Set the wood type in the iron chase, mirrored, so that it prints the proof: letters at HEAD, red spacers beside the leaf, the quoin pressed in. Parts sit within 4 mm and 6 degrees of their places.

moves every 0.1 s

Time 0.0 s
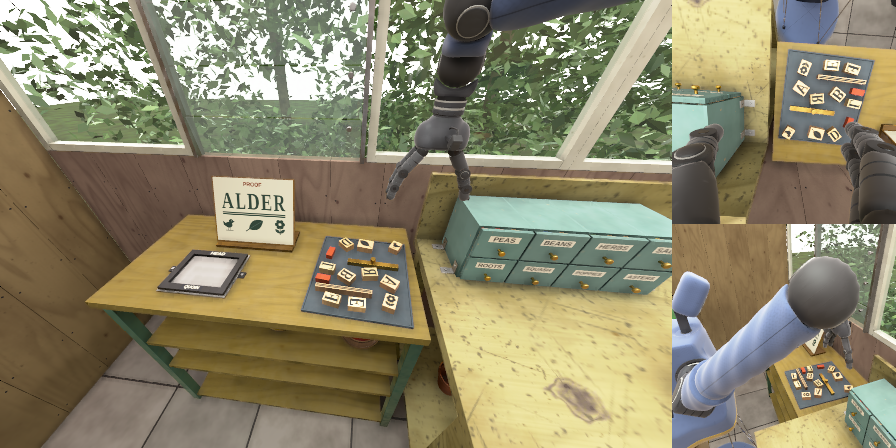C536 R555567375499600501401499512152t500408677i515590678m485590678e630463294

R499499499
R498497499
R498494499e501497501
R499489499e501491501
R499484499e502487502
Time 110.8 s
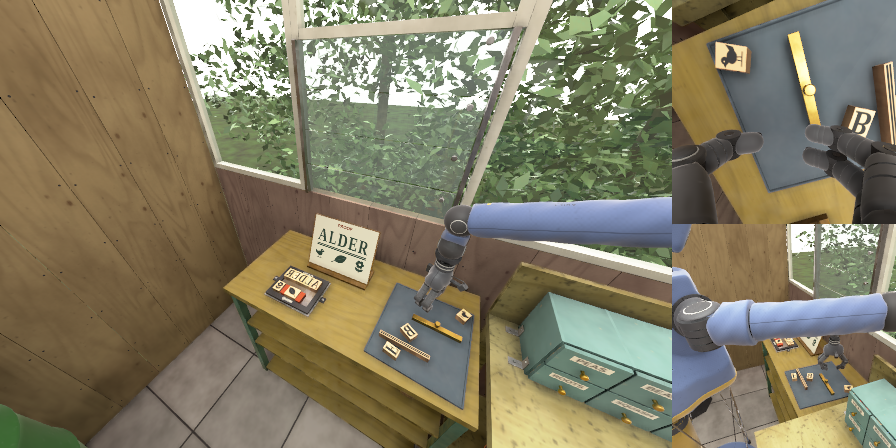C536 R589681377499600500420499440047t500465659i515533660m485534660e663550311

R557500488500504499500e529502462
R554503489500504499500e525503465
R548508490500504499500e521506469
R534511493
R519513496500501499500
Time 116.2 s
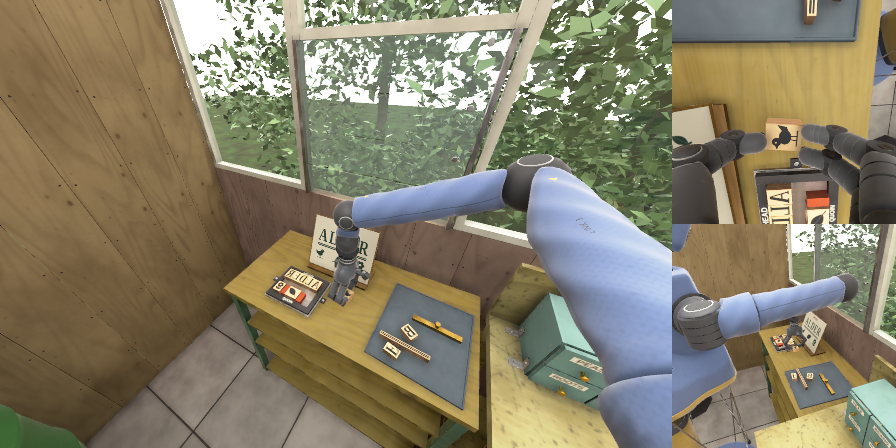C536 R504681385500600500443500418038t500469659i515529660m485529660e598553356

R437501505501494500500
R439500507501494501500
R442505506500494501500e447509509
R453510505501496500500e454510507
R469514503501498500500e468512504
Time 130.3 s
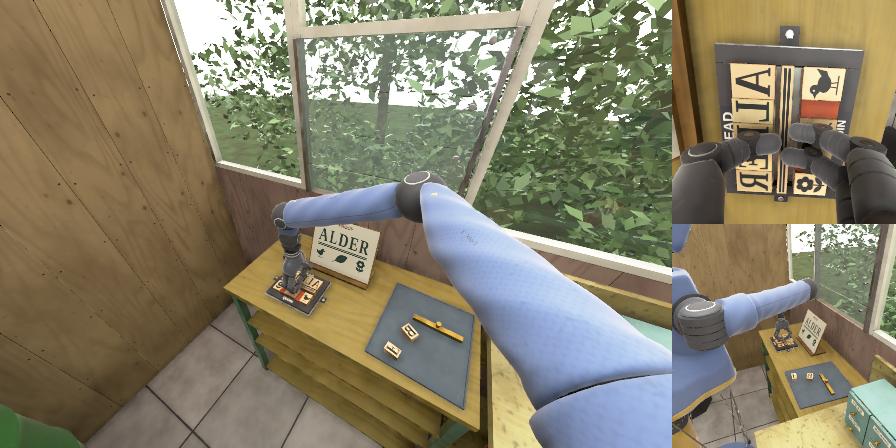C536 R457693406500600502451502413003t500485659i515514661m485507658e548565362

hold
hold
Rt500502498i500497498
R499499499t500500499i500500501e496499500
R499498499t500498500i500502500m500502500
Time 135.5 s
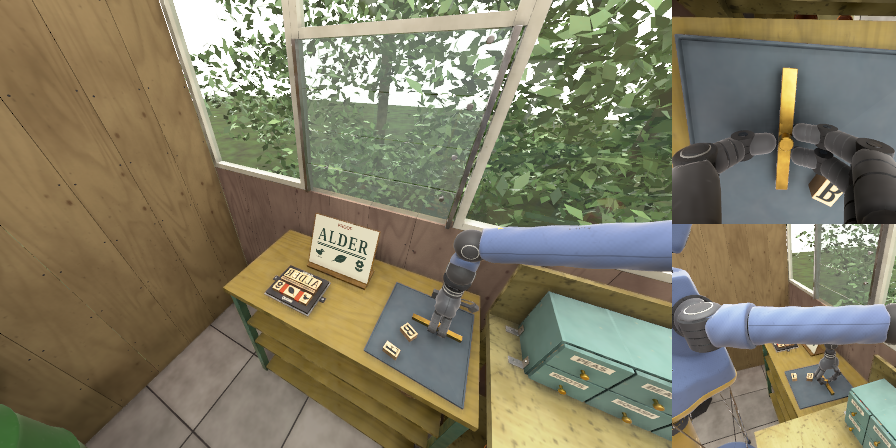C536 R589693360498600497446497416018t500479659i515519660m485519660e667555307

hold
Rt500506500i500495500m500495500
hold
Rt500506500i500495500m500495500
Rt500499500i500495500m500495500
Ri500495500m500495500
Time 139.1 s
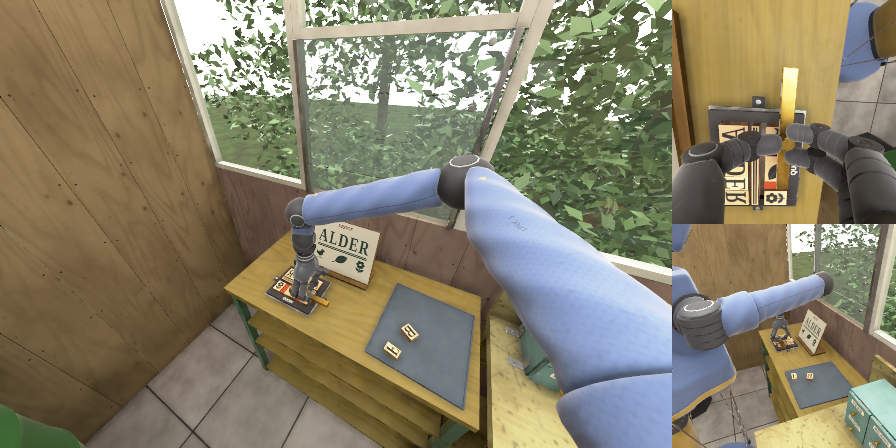C536 R468680385498600496452496413002t500487657i515511659m485512659e567555362

R445505510
R456509508501499500500
R472513505
R487511502
R497504500
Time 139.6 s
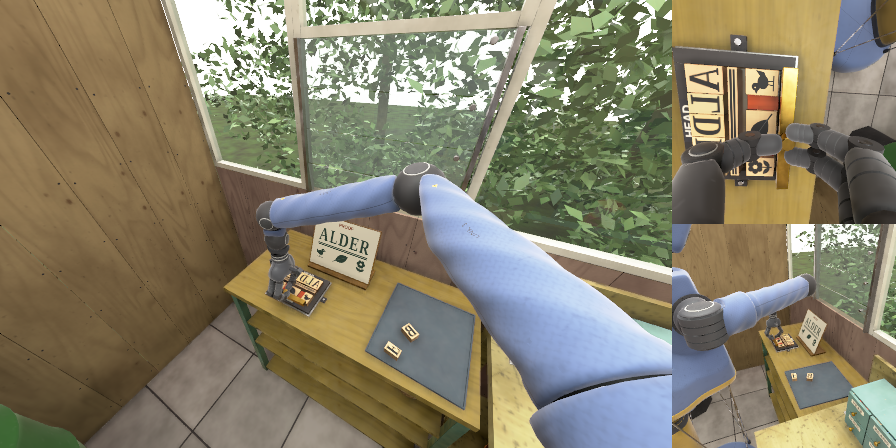C536 R449685390499600496453496412002t500487657i515511659m485512659e546560362

R500499499501500501500
hold
hold
hold
hold
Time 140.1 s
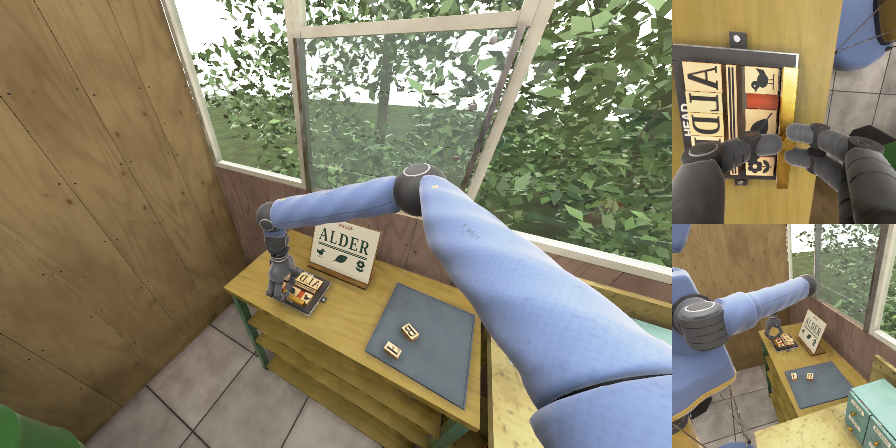C536 R448685390498600497453496412002t500487657i515511659m485512659e547560362

R499501499
R499502499499500501500
R500503499
R500503500
R500503499
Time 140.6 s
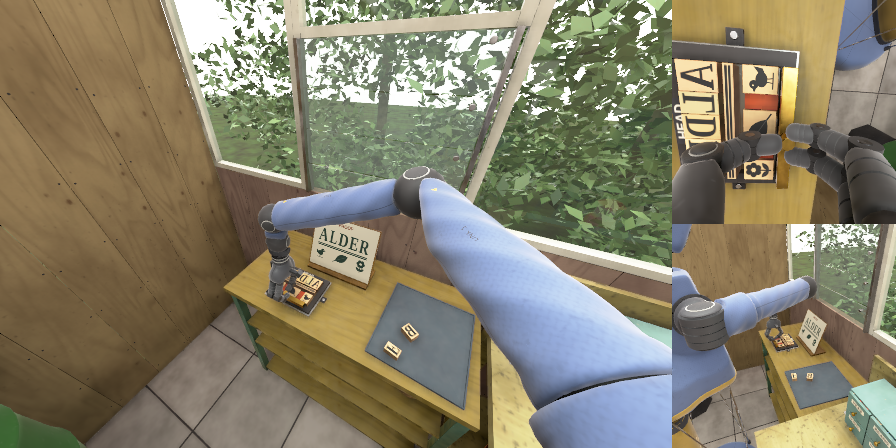C536 R448687390497600496453495412002t500487657i515511659m485512659e547562362

R500502499
R500501500
R501501502
R502500503
R502499503
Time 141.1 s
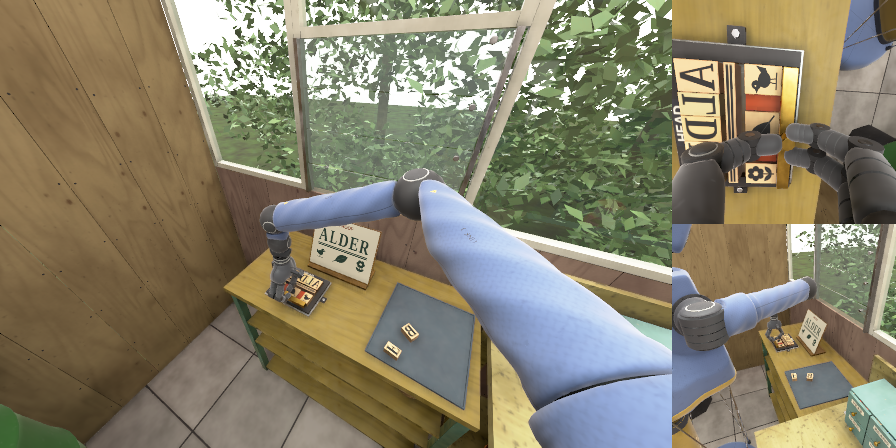C536 R449689391497600496453495412002t500487657i515511659m485512659e547563362

R502498503
R502498503
R501498503
R501498503
R502498503
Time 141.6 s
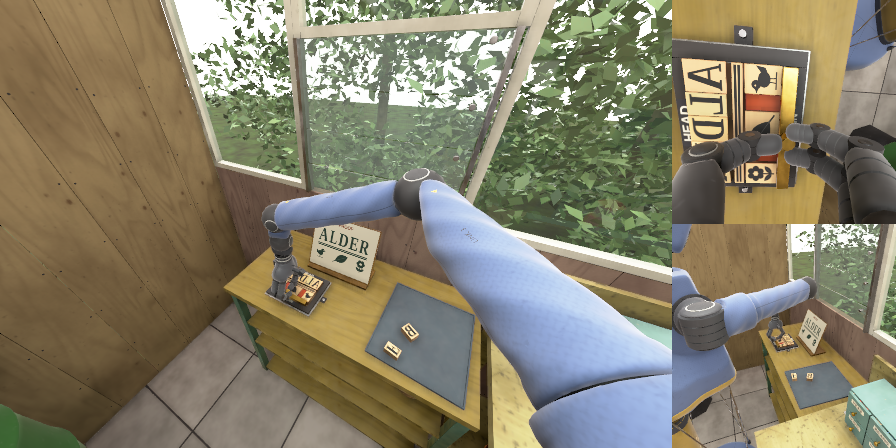C536 R450689393497600496453495412002t500487657i515511659m485512659e547563362

R502498504
R502498504
R502498503
R502500500502500503500
R501501497503500505500
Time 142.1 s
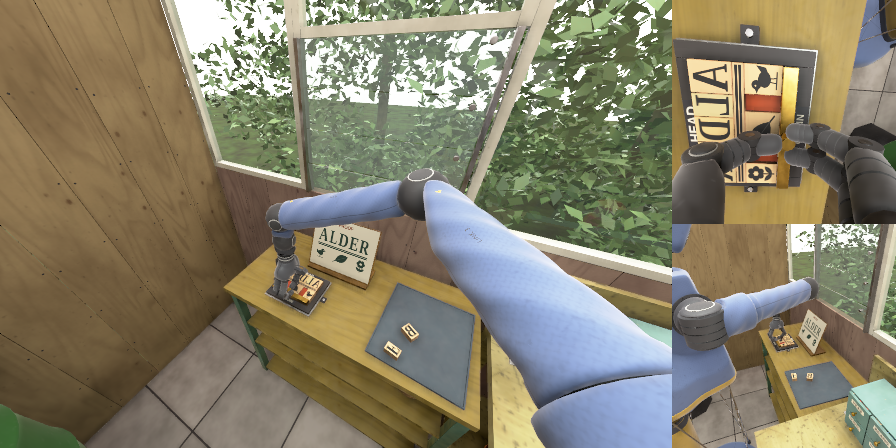C536 R451689395494600498453495412002t500487657i515511659m485512659e550564362

R502500497502500504500
R502499497e506500500
R501500498499500499500e495498500
R498500499498500497500
R497501500498500497500
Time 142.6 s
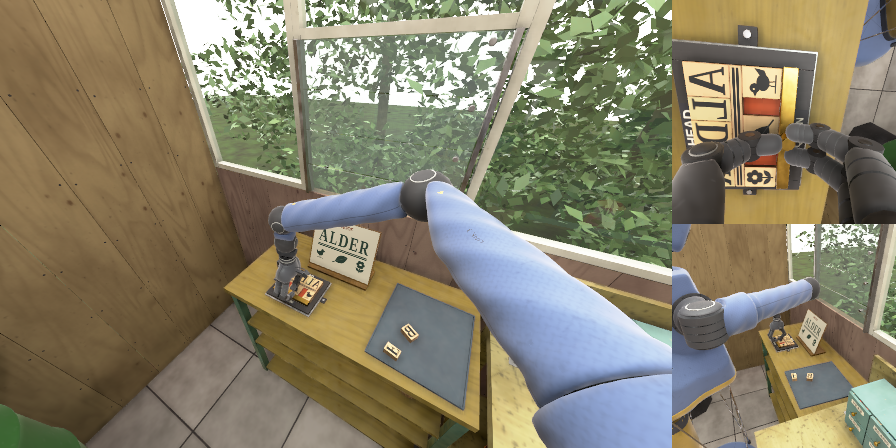C536 R451691394495600497453495412002t500487657i515511659m485512659e551564362

R498501500499500497500
R499500499
R499499500500500499500
hold
hold
hold
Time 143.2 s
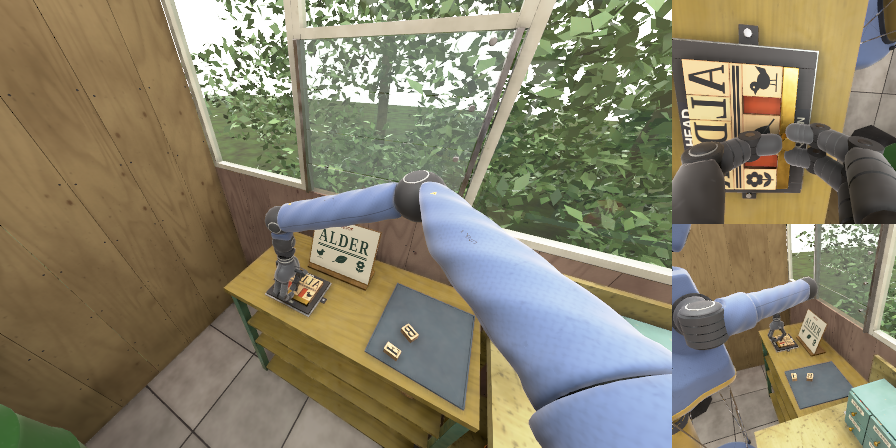C536 R451692395497600496453495412002t500487657i515511659m485512659e548564362

R499499499502500498500
R499500499506500496500
R499501498509500496500
R499502498509500496500
R500503499506500497500
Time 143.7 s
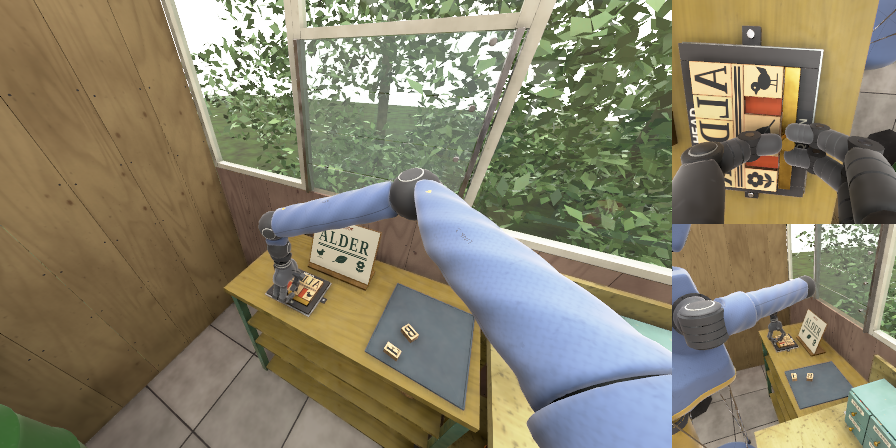C536 R451693395503600507453507412002t500487658i515511659m485511659e544563362

R499505499
R499506499
R499508500
R499509500
R499511499
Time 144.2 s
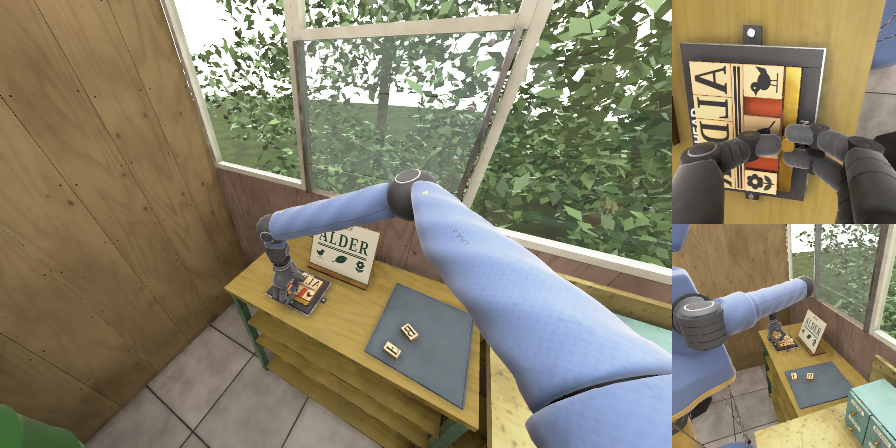C536 R451694396503600509453509412001t500486657i515510657m485510657e543564363

R499513499
R499515499
R499499500
hold
hold
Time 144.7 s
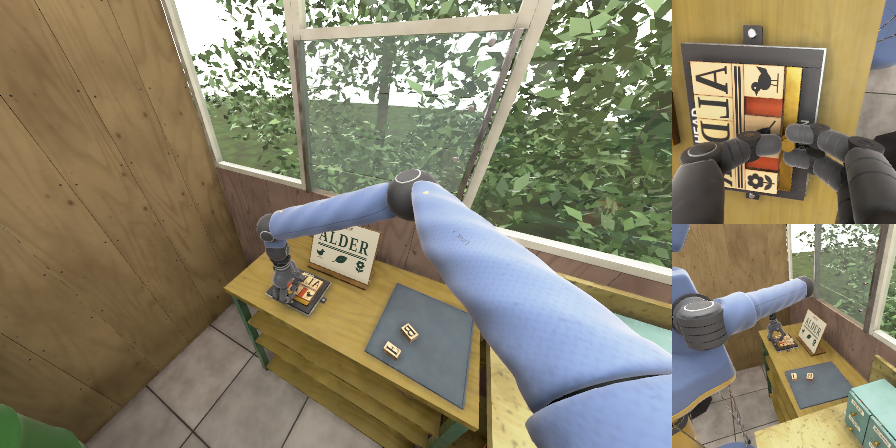C536 R451694395504600508453509412001t500487657i515510657m485510658e543564362

hold
hold
hold
R498498499
R499495499
R499495499
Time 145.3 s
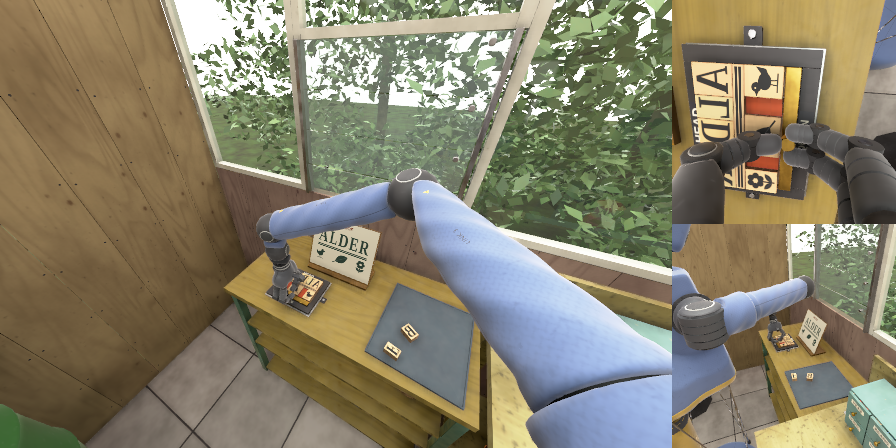C536 R451693395504600508453509412002t500486658i515511658m485510659e544563362

hold
Rt500512493i500490496m500491496
hold
R498497499i500491496m500492496
R499499499t500504496i500498498m500499498
R499500499t500491499i500512500m500513500
Rt500481501i500519501m500522501
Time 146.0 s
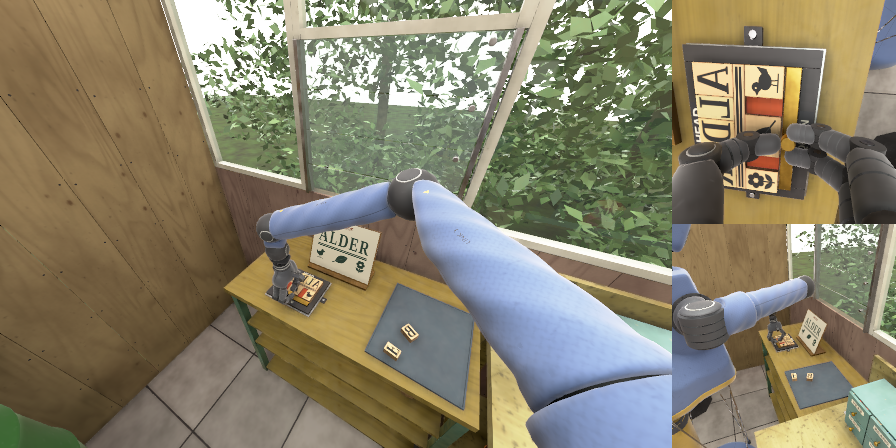C536 R451694395504600508453509412010t500483657i515515658m485515659e543563362

R499500499t500478502i500521501m500521501
R499500499t500485502i500516501m500515500
R499499499t500494501i500507500m500506500
R500497499m500502500
R500495499t500501499
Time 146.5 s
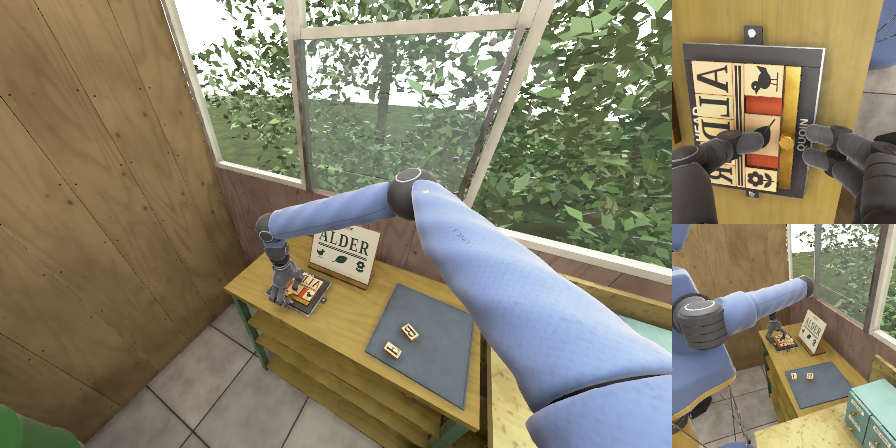C536 R451693395504600509453509412046t500465660i515533660m485533660e543563362

R500488499
R500479499
R499467498
R498457496e498462499
R496450493e494449497
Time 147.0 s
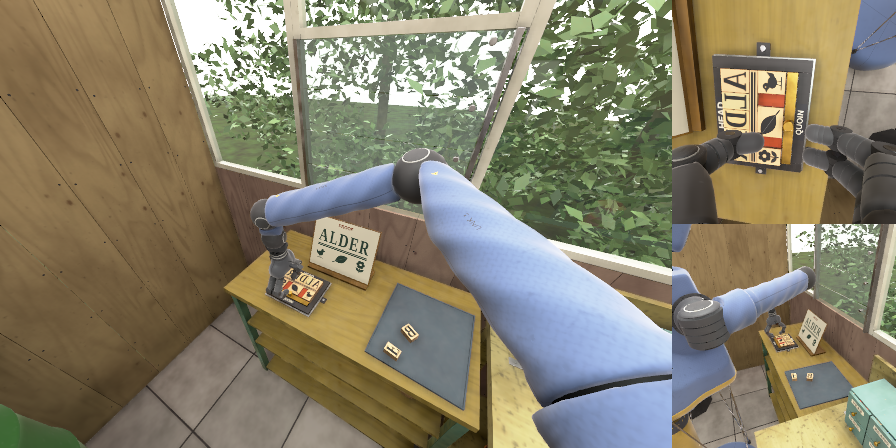C536 R451677394504600509453510412046t500465659i515533660m485533660e544552362

R493450487e494458496
R488464477e490468495
R483481468e482473494
R484495470
R489504479
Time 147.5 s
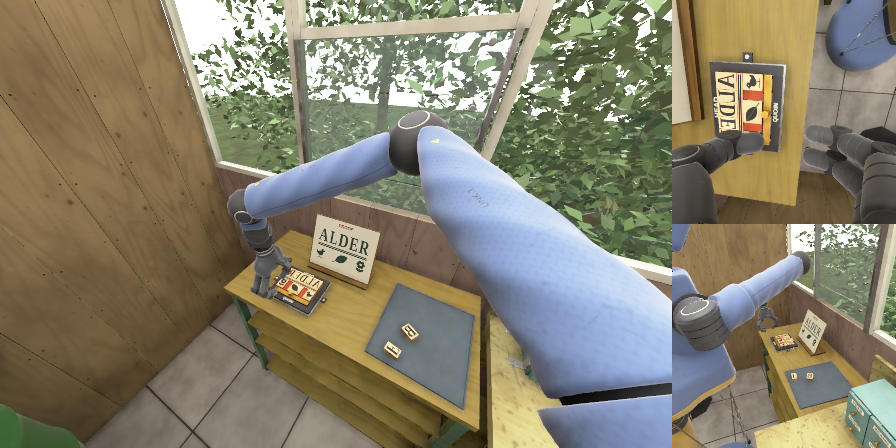C536 R444664381504600509453510412045t500465659i515533660m485533660e539534360

R495505490
hold
hold
hold
R499498498
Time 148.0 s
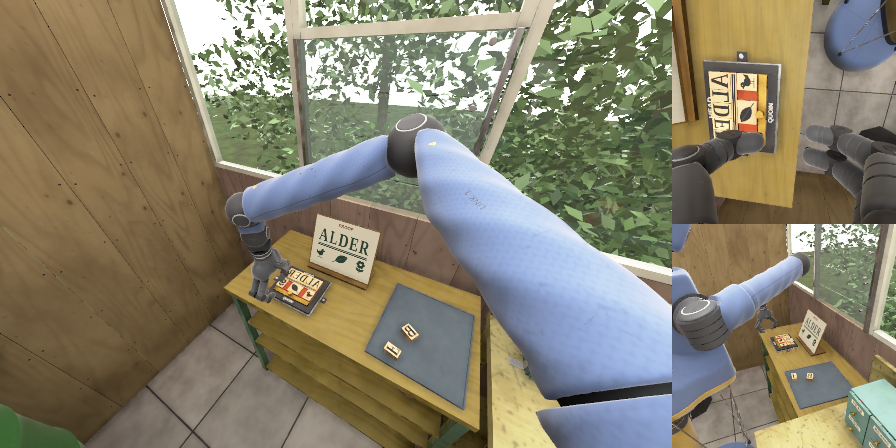C536 R443665380504600508453509412045t500465659i515533660m485533660e538535360

hold
hold
hold
R500499498
hold
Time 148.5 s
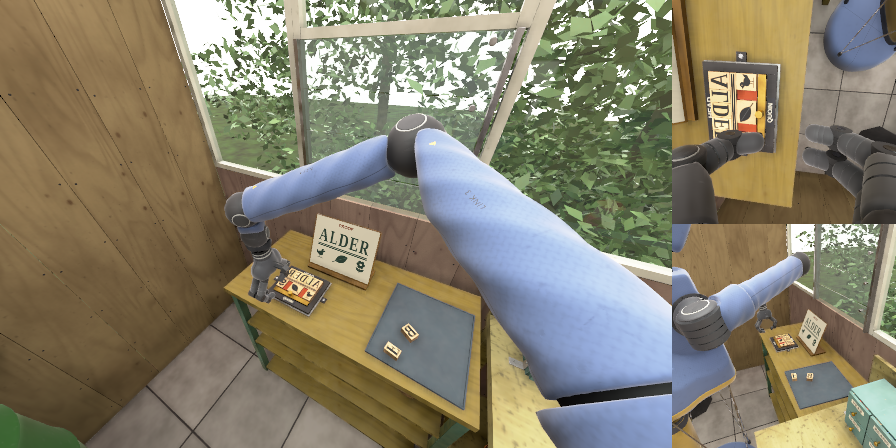C536 R443665379504600508453509412045t500465659i515533660m485533660e538535360

hold
R499499499
hold
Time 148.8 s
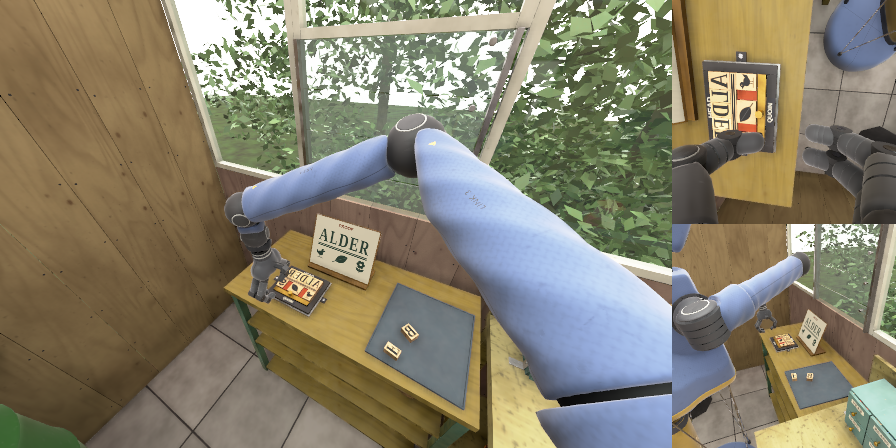C536 R443665379504600508453509412045t500465659i515533660m485533660e538535360

hold
hold
R500499499
done
